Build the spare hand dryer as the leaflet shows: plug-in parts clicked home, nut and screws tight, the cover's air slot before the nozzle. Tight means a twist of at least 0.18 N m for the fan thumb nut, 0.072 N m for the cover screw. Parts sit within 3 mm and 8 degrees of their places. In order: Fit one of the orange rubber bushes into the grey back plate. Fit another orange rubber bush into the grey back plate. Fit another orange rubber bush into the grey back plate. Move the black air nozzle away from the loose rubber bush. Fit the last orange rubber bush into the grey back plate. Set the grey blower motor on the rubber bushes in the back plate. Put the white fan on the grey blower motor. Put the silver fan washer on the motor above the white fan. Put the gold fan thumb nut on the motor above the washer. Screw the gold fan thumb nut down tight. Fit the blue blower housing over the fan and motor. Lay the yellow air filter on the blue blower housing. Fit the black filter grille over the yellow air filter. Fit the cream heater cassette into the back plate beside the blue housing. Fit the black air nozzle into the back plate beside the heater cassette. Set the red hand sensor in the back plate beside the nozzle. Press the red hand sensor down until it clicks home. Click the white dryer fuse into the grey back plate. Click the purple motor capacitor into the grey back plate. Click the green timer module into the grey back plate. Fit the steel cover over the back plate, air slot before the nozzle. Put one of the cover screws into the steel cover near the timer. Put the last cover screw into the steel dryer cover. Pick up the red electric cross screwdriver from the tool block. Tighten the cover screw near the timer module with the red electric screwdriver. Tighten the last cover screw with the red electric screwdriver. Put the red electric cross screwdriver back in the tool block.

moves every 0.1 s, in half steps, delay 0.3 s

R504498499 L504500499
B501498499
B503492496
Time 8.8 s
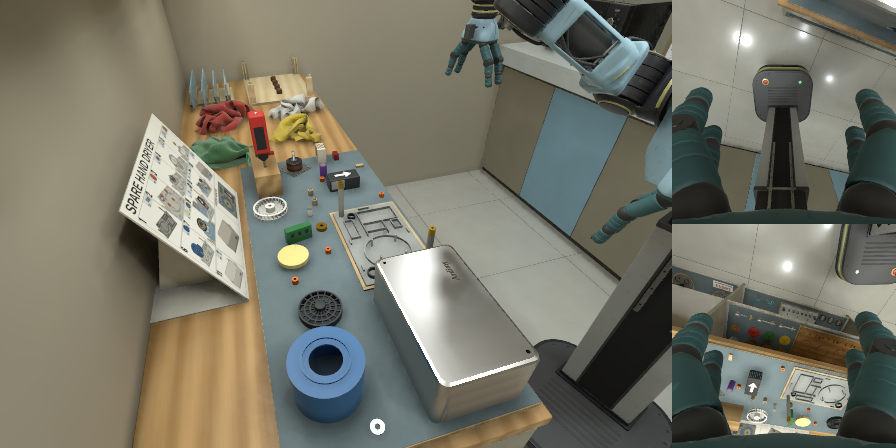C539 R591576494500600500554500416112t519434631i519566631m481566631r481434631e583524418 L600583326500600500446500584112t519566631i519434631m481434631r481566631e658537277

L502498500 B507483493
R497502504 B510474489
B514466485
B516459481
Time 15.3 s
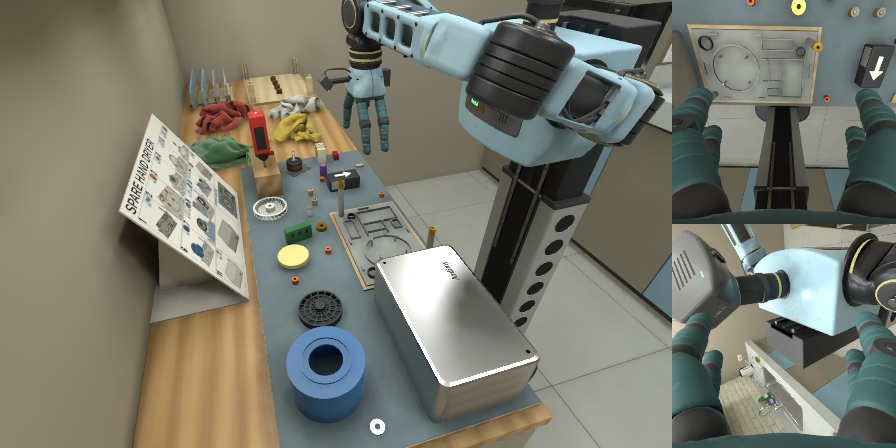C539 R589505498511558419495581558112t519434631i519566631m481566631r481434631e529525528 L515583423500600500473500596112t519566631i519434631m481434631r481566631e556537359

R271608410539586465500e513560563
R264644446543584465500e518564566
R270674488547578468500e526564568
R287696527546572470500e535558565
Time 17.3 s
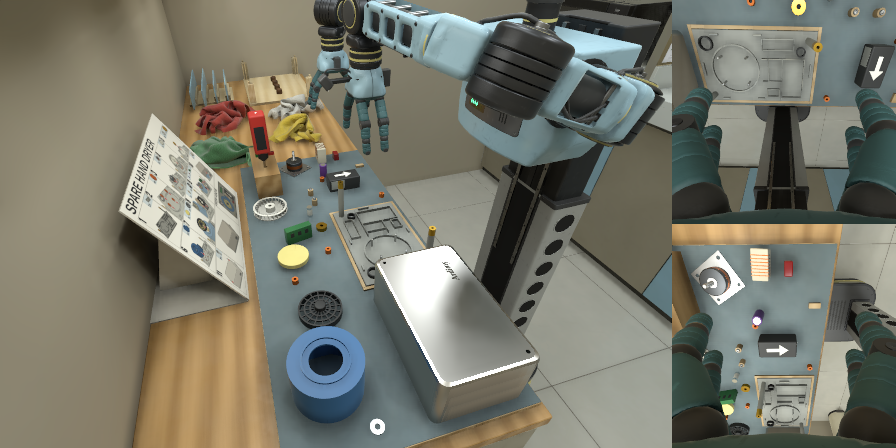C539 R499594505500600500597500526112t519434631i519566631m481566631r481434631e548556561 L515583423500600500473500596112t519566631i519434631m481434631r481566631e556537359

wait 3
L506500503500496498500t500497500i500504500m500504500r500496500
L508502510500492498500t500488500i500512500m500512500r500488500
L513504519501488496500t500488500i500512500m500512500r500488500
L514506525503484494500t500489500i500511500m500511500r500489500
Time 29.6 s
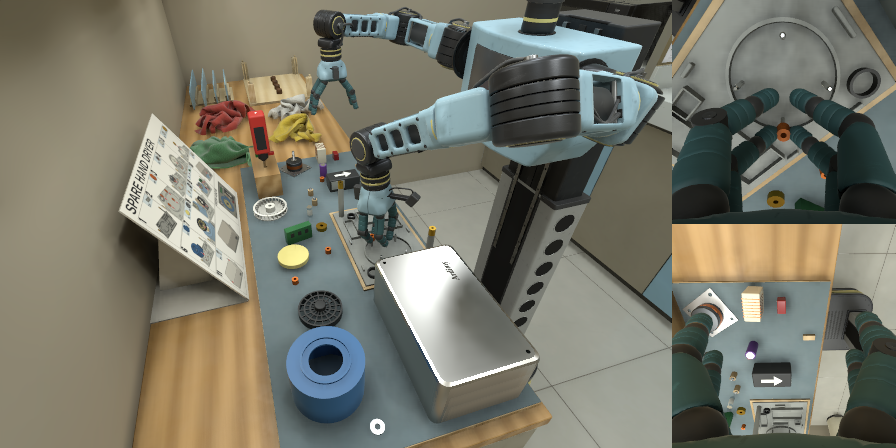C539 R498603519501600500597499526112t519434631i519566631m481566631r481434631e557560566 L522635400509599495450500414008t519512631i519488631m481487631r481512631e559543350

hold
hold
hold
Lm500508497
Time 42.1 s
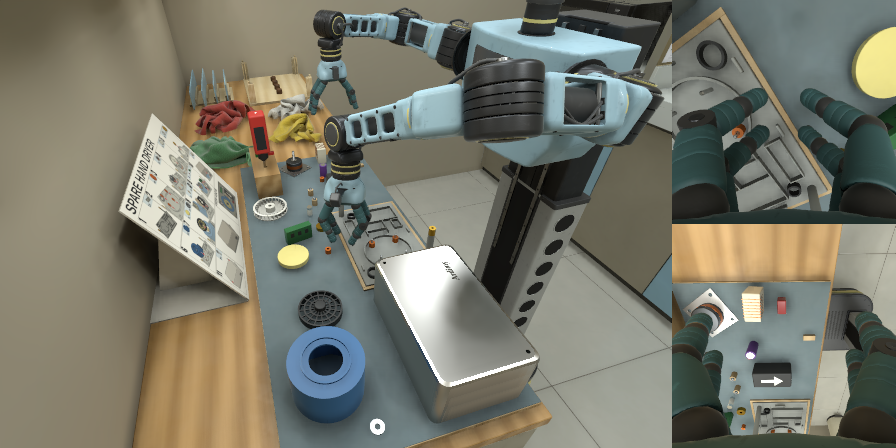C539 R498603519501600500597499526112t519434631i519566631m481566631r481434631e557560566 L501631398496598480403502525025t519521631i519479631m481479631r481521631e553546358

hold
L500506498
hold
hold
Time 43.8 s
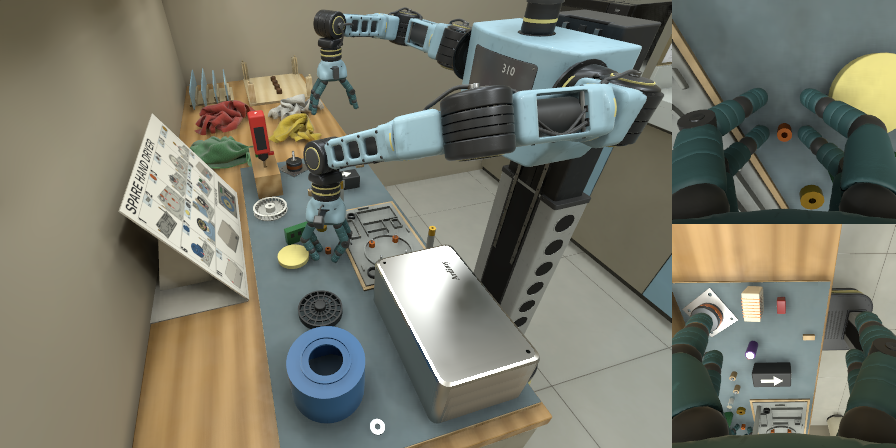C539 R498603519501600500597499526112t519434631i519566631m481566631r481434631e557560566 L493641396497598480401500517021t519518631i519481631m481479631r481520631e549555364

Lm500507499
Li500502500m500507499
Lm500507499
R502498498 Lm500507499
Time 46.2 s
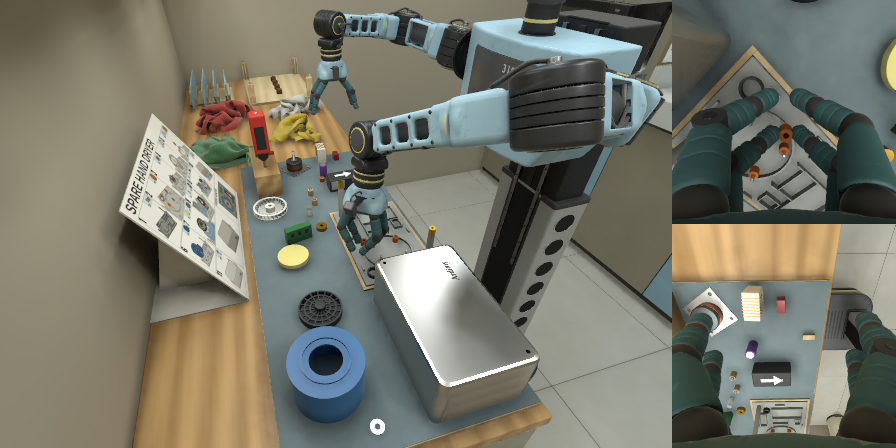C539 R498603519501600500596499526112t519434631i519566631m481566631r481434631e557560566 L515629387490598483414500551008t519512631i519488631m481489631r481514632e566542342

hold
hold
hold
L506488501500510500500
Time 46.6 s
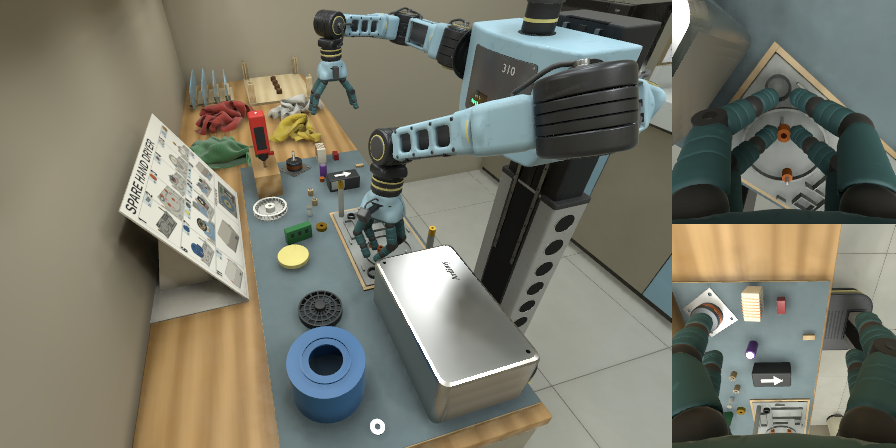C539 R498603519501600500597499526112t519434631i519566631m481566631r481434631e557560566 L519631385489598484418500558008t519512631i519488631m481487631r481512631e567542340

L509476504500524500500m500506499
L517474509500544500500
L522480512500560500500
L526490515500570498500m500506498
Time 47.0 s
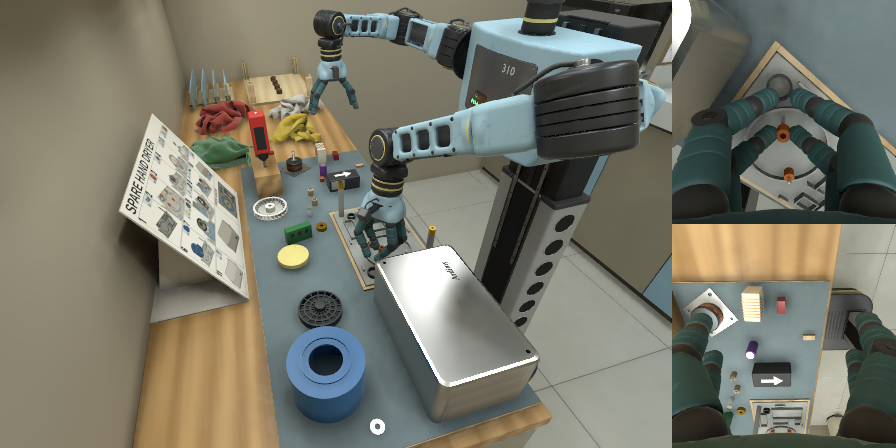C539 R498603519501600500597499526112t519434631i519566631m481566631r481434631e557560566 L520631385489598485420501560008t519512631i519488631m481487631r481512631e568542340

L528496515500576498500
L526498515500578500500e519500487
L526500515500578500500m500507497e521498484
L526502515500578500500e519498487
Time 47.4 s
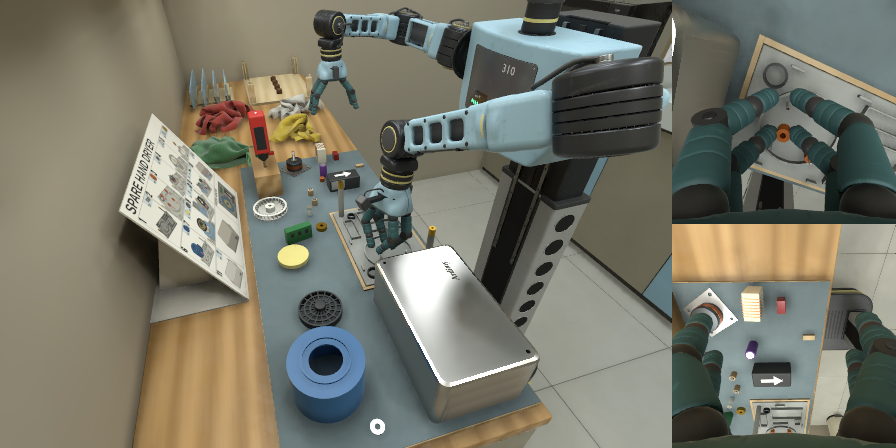C539 R498603519501600500597499526112t519434631i519566631m481566631r481434631e557560566 L523628388485598489447501585008t519512631i519488631m481487632r481512631e572541337

L527502517500578500500
L528504515500578500500
L528506515500578500500r500494498
L526508515500576498500
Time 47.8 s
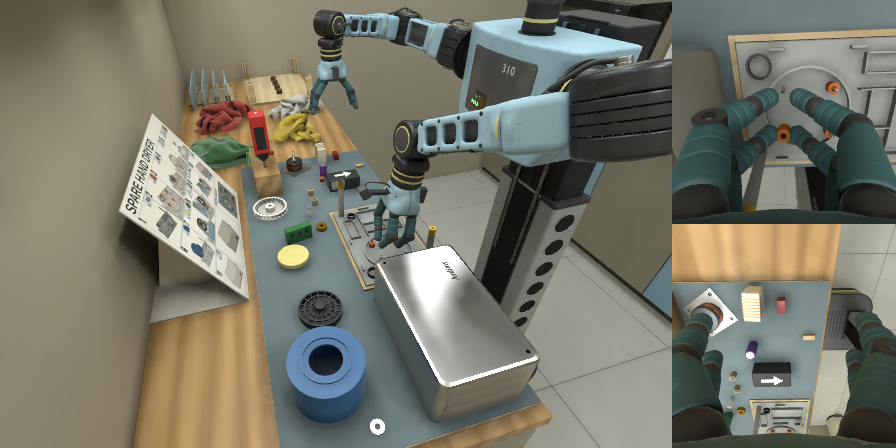C539 R498603519501600500597499526112t519434631i519566631m481566631r481434631e557560566 L527628391482598497489501599008t519512631i519488631m481488631r481512631e575541335

L524512515502572498500
L520516512502560500500
L517518509502544500500
L511514504500526500500
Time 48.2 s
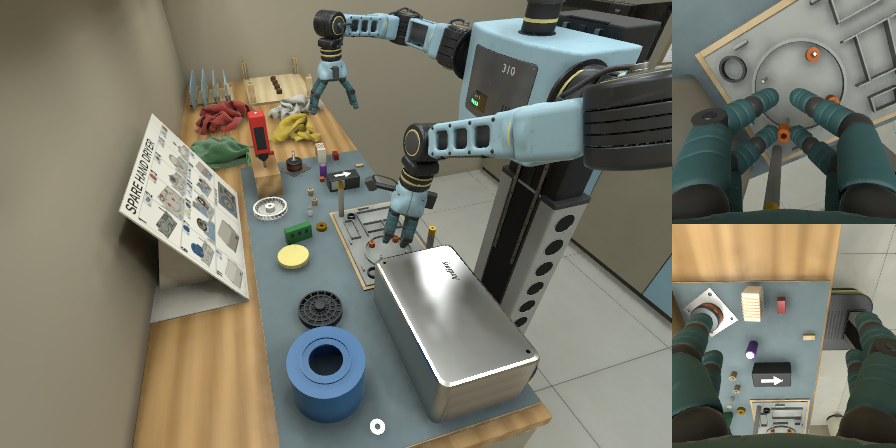C539 R498603519501600500597499526112t519434631i519566631m481566631r481434631e557560566 L531629393482598503527502596008t519512631i519488631m481488631r481512631e577542333

hold
hold
L502500500
hold
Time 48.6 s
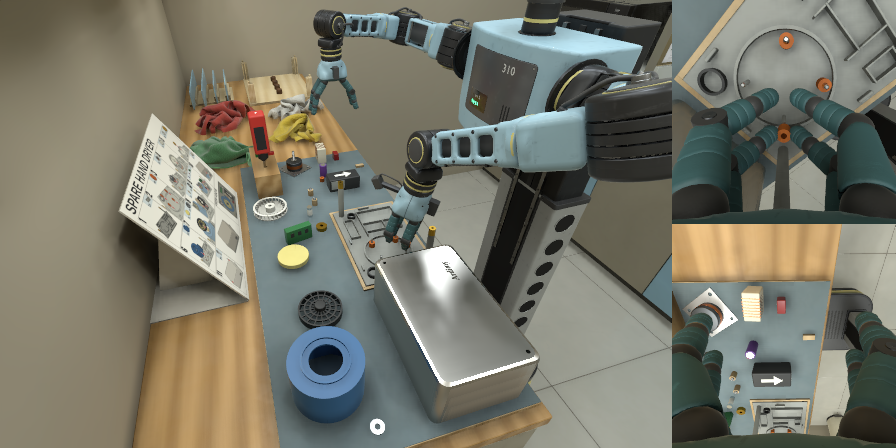C539 R498603519501600500597499526112t519434631i519566631m481566631r481434631e557560566 L533631395484598508549501587008t519512631i519488631m481488631r481512631e578544331

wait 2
L500500500498500502500r500493498
L500504500
L500508500
L502512498
L502514498
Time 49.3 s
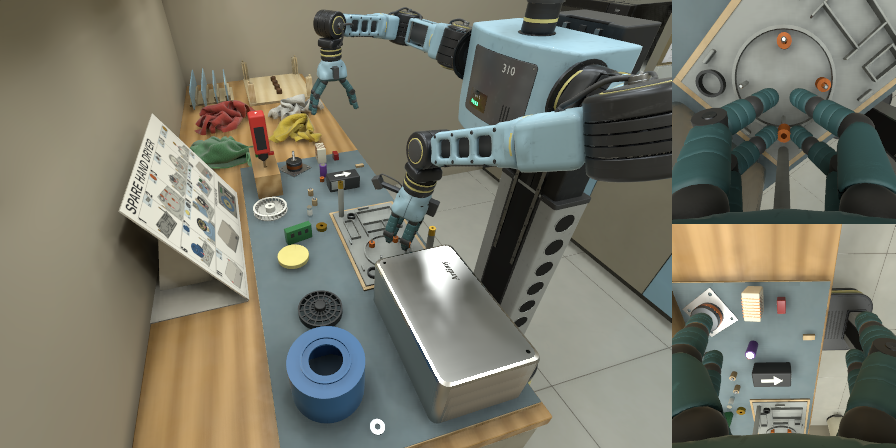C539 R498603519501600500597499526112t519434631i519566631m481566631r481434631e557560566 L533632395484598508550502587008t519512631i519488631m481488631r481512631e577544332

L502512498
hold
L502502498r500493497
hold
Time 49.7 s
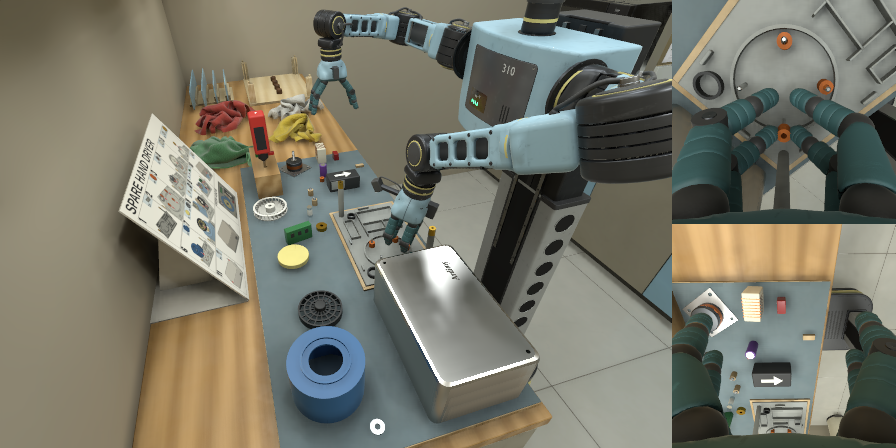C539 R498603519501600500597499526112t519434631i519566631m481566631r481434631e557560566 L532634395483598507550502587008t519512631i519488631m481488631r481512631e576545332

Lm500507497
hold
L502506498
L502518498e494518501
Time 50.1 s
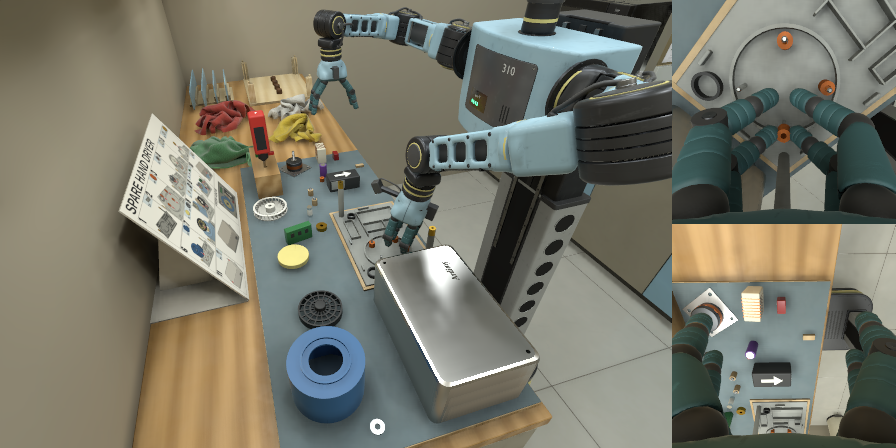C539 R498603519501600500597499526112t519434631i519566631m481566631r481434631e557560566 L532634395483598507550502587008t519512631i519488631m481488631r481512631e576545332

L502526498e494530497
L502528500e495536495
L502522498m500507498e496530497
hold
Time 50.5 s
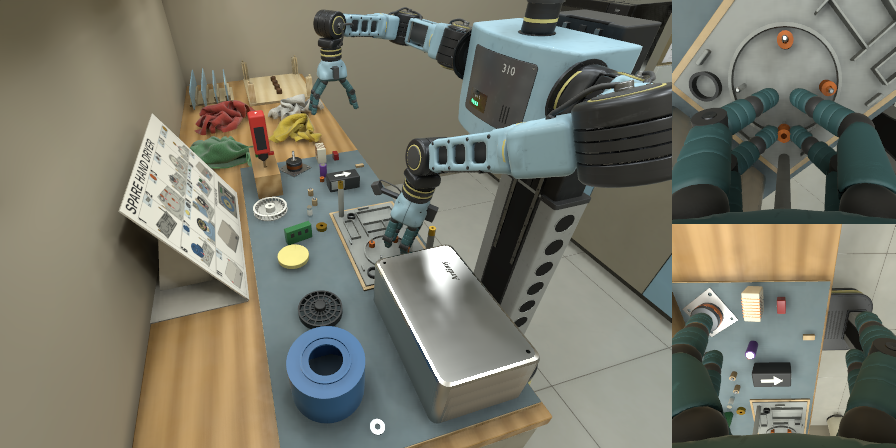C539 R498603519501600500597499526112t519434631i519566631m481566631r481434631e557560566 L532636395483598507550502587008t519512631i519488631m481488631r481512631e576546332

hold
hold
hold
Lt500505500i500494500m500501498r500499498
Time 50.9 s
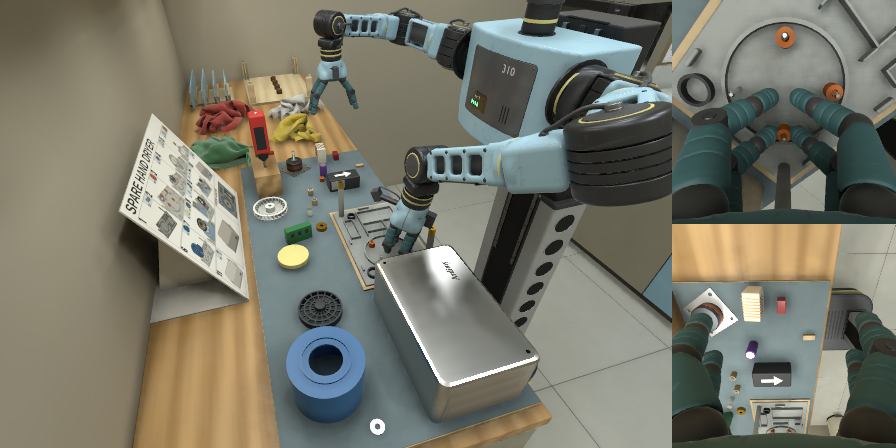C539 R498603519501600500597499526112t519434631i519566631m481566631r481434631e557561566 L532639395483598507550502587008t519512631i519488631m481488631r481512631e575551331

Lm500500498r500500498
Lm500500498r500501498
Lt500502500i500498500m500499498r500501498
Lm500499499r500501499
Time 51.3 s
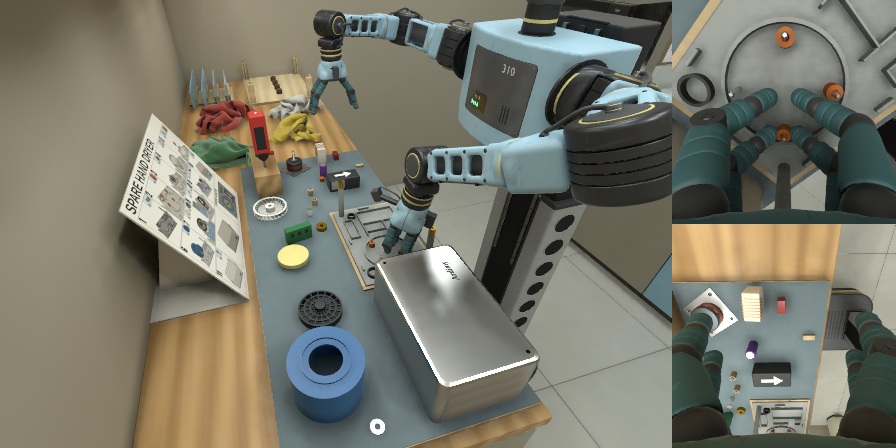C539 R498603519501600500597499526112t519434631i519566631m481566631r481434631e557561566 L532639395483598507550502587013t519515631i519486631m481487631r481513631e575551331

Lm500498500r500501500
Lm500497502r500503502
hold
hold
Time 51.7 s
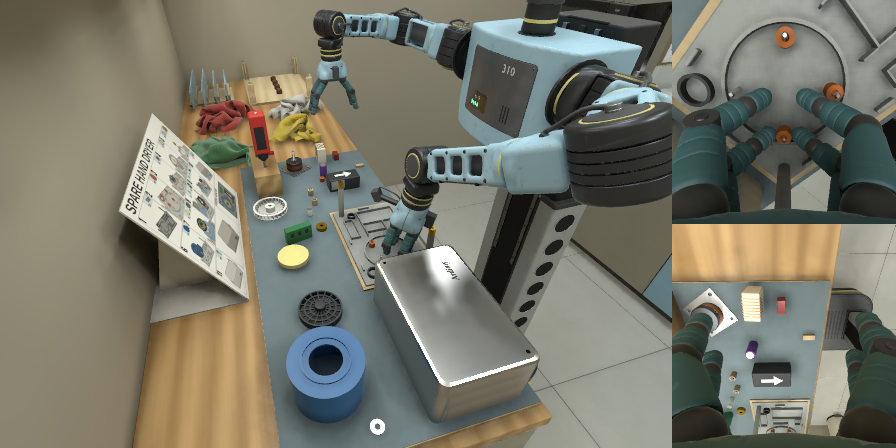C539 R498603519501600500597499526112t519434631i519566631m481566631r481434631e557561566 L532639395483598507550502587019t519518631i519482631m481485629r481515629e575551331

hold
R506500477t500505500i500495500m500495500r500505500 L502472498
R509502453 L505442497
R513504419t500505500i500495500m500495500r500505500 L506404487500500498500
R517510395t500501500i500499500m500499500r500501500 L509380473
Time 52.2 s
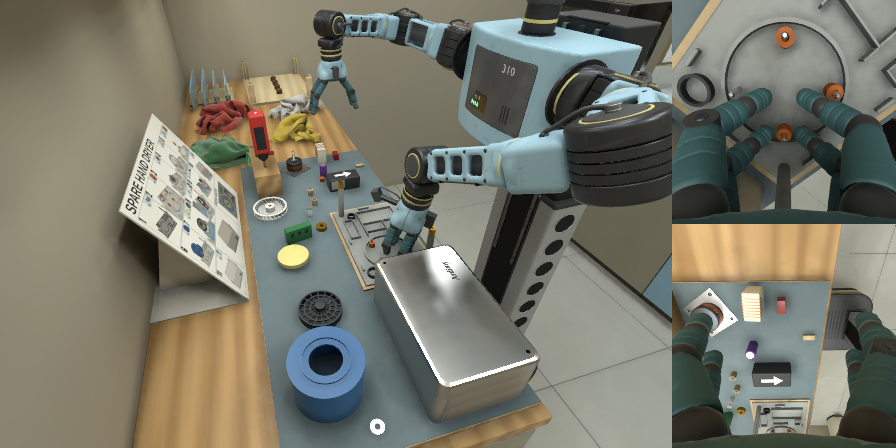C539 R498603519501600500597499526112t519434631i519566631m481566631r481434631e557561566 L532639395483598507550502587019t519518631i519482631m481483631r481517631e575551331

R520516380t500508502i500488503m500488503r500512503 L513372452499500496500
R521524374t500502500i500498500m500498500r500502500e425482454 L521376433497500495500
R521534374t500507501i500489502m500489502r500511502 L527390409497500493500
R521544378t500497499i500504499m500504499r500496499 L531408390496500491500
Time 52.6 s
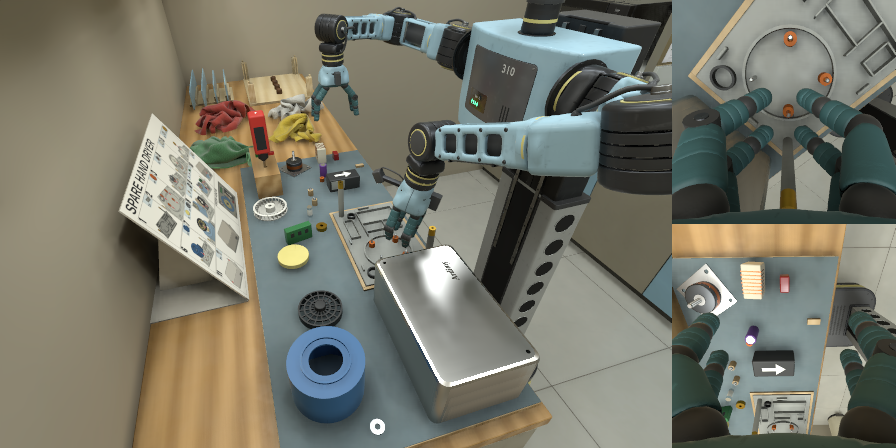C539 R499604507501600501597499526104t519440631i519560631m481560631r481440631e552559563 L533624393484598507550502587019t519518631i519482631m481483631r481517631e581546329

R519560386t500497499i500504498m500504498r500496498 L536428374496500489500
R517572395 L537446367496500489500e602534478
R514588415 L538462361494500489500
R512594437 L539476357494500489500
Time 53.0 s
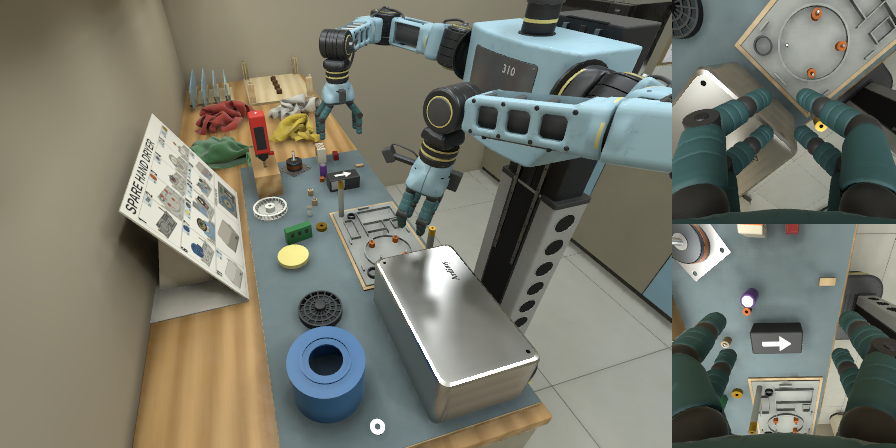C539 R502610487501600501597499526095t519444632i519555633m481555633r481445633e539557555 L537607378486599506550502587019t519518631i519482631m481483631r481517631e597544323

R509586463 L539488357494500487500
R506570481 L541498355494500487500
R503544494498502502500 L541506359494500489500
L539512365492500488500
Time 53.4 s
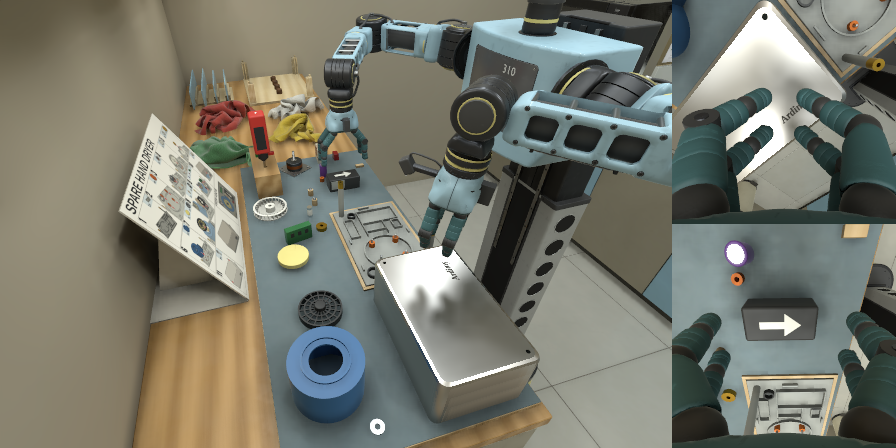C539 R504624473501600501597498526101t519441631i519559631m481559631r481441631e529559545 L542601355491600504550501587019t519518631i519482631m481483631r481517631e614551320

L533514386
L527512411493500493500
L517508444495500495500
hold
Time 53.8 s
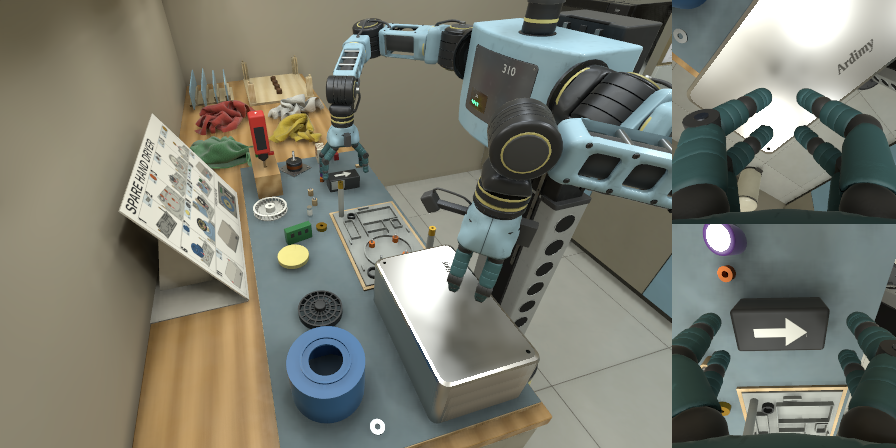C539 R504631471501600500597499525101t519441631i519559631m481559631r481441631e527562543 L548602333497600502550499587019t519518631i519482631m481483631r481517631e623559320

hold
hold
hold
hold
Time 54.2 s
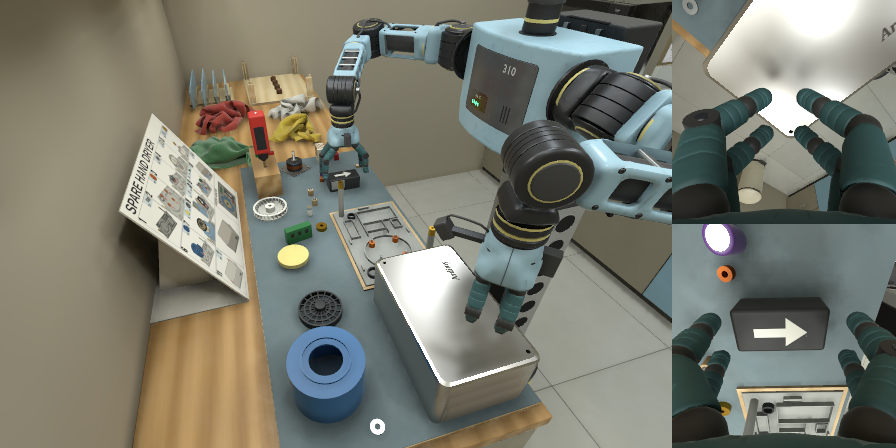C539 R504631471501600500597499525101t519441631i519559631m481559631r481441631e527562543 L550603323500600500550500586019t519518631i519482631m481483631r481517631e626561320

hold
R502500502
L501498504
R499500504
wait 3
R500512500
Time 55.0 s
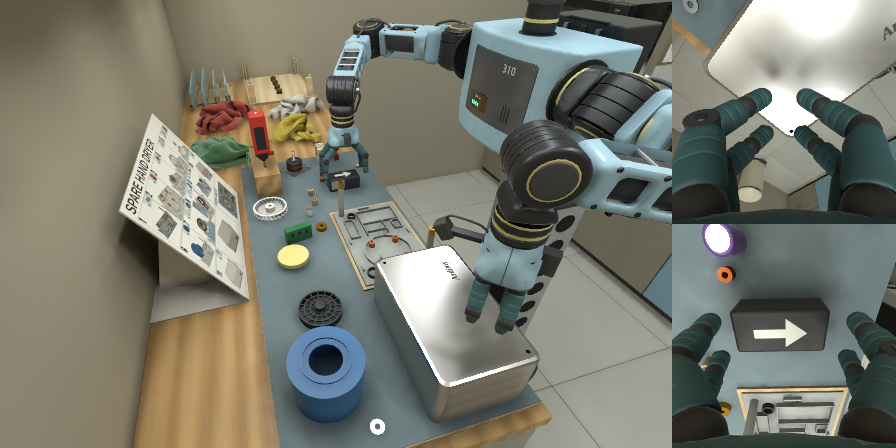C539 R504632472501600500597499525101t519441631i519559631m481559631r481441631e527562543 L550603324500600500550500586019t519518631i519482631m481483631r481517631e626561320

R498522502500498502500
R498530502
R498528502e495504493
R500518502
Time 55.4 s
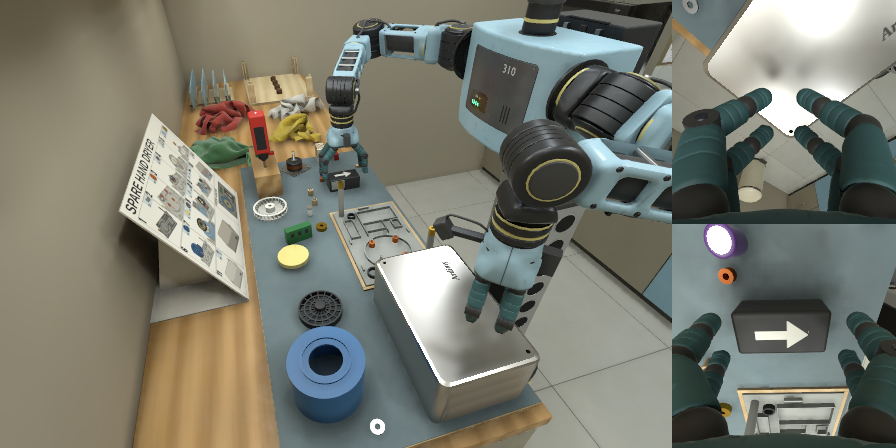C539 R504632472501600500597499525101t519441631i519559631m481559631r481441631e527563543 L550603324500600500550500586019t519518631i519482631m481483631r481517631e626561320

hold
R502502502
Rt500506500i500494500m500494500r500506500
Rt500510500
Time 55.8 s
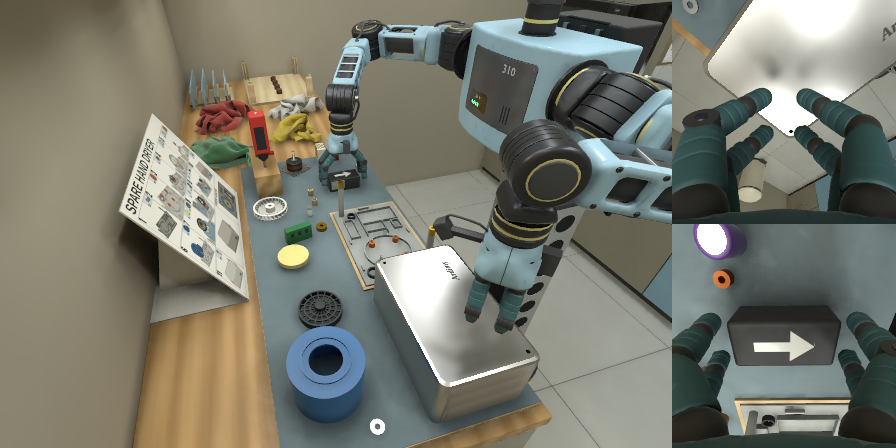C539 R503637472500600500596500526101t519441631i519559631m481559631r481441631e526564543 L550603324500600500550500586019t519518631i519482631m481483631r481517631e626561320

Rt500505500i500494500m500494500r500506500
Rt500504500i500494500m500494500r500506500
Rt500505500i500490501m500490501r500510501
Rt500517501i500475501m500475501r500525501
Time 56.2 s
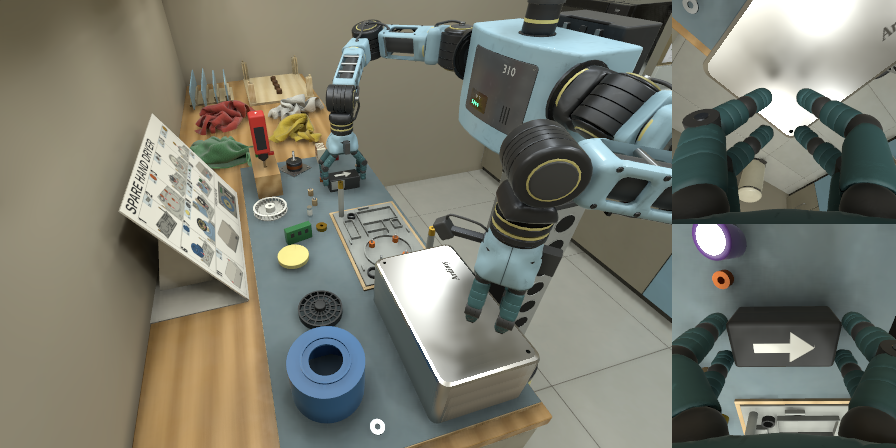C539 R503637472500600500596500526090t519448631i519554631m481554631r481446631e526563543 L550603324500600500550500586019t519518631i519482631m481483631r481517631e626561320

Rt500526499i500462497m500462497r500538497
Rt500522499i500467498m500467498r500533498
Rt500518500i500471499m500471499r500528499
Rt500515500i500475500m500475500r500524500
Rt500513500i500479500m500479500r500520500
Rt500511501i500481501m500481501r500518501
Rt500510501i500483501m500483501r500516501
R506492499i500484501m500484501r500515501
R516478493t500511501i500483501m500483501r500517501
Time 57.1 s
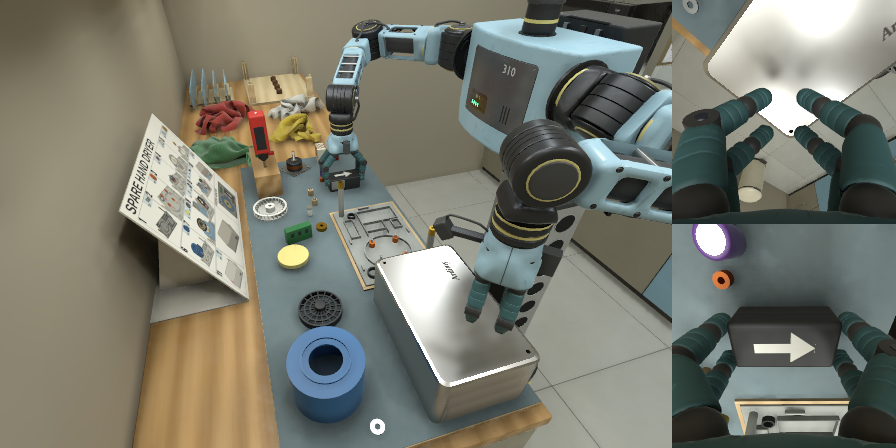C539 R503637472500600500596500526085t519450631i519551631m481551631r481450631e526563543 L550603324500600500550500586019t519518631i519482631m481483631r481517631e626561320

R536470480t500513501i500480501m500480501r500520501
R564472463t500514500i500479500m500479500r500521500
R584482451i500478500m500478500
R594492444498498500500t500515500i500477500m500477500r500522500
R584504451t500514501i500478500m500478500r500521500
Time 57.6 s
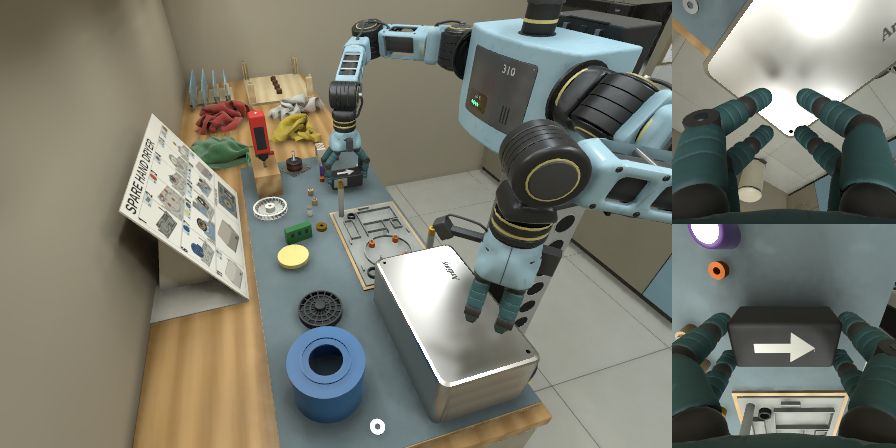C539 R506634470500600500597500526085t519450631i519551631m481551631r481450632e526563543 L550603324500600500550500586019t519518631i519482631m481483631r481517631e626561320

R564516463t500513500i500480500m500480500r500519500
R541518479t500512501i500481501m500481501
R520514490r500518501
R509506498t500511501i500482501m500482501r500517501
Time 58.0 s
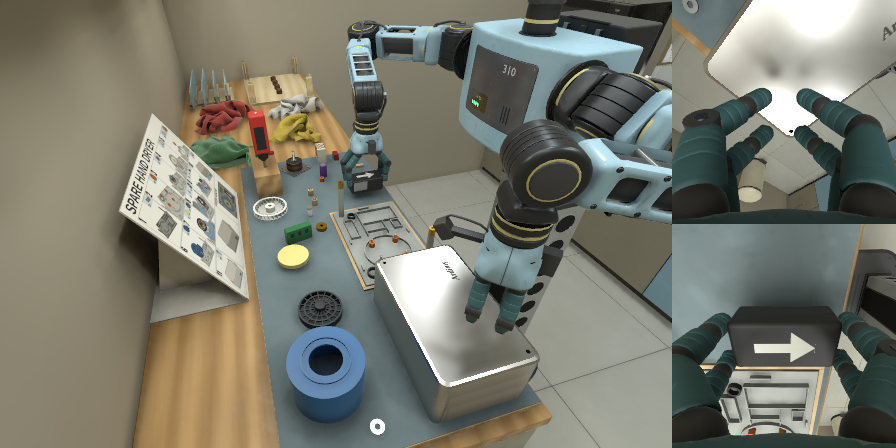C539 R521633461499600500596501527084t519450631i519551631m481551631r481450631e522564536 L550603324500600500550500586019t519518631i519482631m481483631r481517631e626561320

Rt500512501i500481501m500481501r500518501
Rt500514500i500478500m500479500r500521500
Rt500515501i500476500m500477500r500523500
R502500502t500516501m500476500r500524500
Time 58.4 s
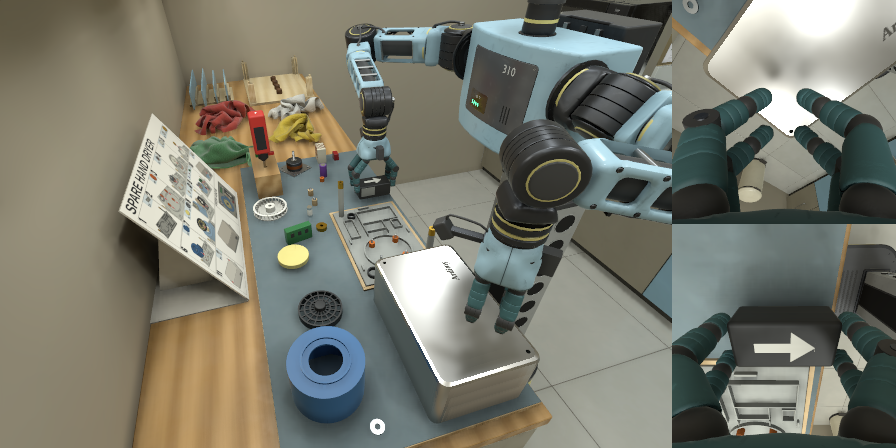C539 R524635459500600499596500527085t519450631i519551631m481551631r481450632e521565534 L550603324500600500550500586019t519518631i519482631m481483631r481517631e626561320

R502504502r500523500
R503510505t500515500
R503512505t500516500i500474499m500475499r500524499
R502510502
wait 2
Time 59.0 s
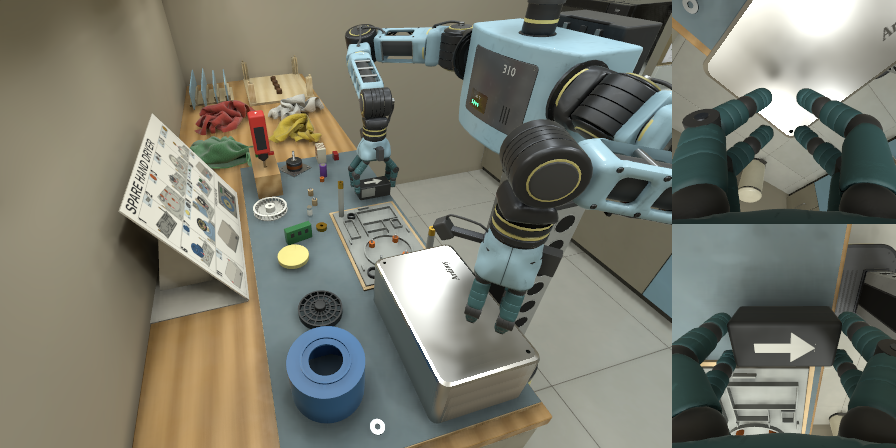C539 R524636459500600499596500527084t519451631i519551631m481551631r481450632e521565534 L550603324500600500550500586019t519518631i519482631m481483631r481517631e626561320

Ri500476500m500476500r500523500
Rt500515500m500477500r500522500 L500500502
hold
R502502502t500514500i500477500m500478500r500521500
Rt500507501i500489501m500489501r500511501
R502500502t500500501i500501500m500500501r500501500
Rt500498500i500502500m500502500r500498500
